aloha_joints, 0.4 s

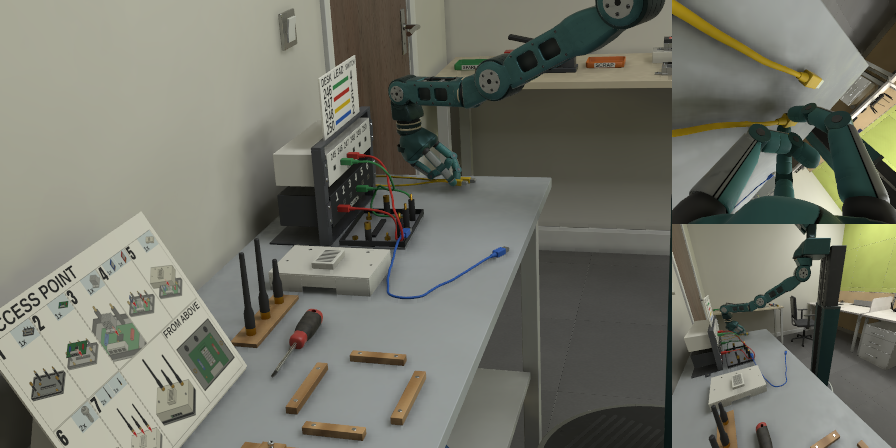R joints -2 54 33 -1 -89 163, 538 -9 819, -63 -22 -74, -70 -24 67, 22, tips 0 29 106, 12 7 149, -13 8 149. Torso joints 628. Base. Camera -857 1804 1556, 66 -67 -34, -73 -68 -8
[-0.043, 0.935, 0.579, -0.010, -1.547, 2.853, 0.15, 0.000, 0.029, 0.106, 0.012, 0.007, 0.149, -0.013, 0.008, 0.149, 0.628, 0.000, 0.000, 0.000]

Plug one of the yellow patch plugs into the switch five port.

[-0.042, 0.929, 0.595, -0.010, -1.555, 2.852, 0.05, 0.000, 0.029, 0.106, -0.004, -0.003, 0.138, 0.003, -0.002, 0.138, 0.674, 0.000, 0.000, 0.000]
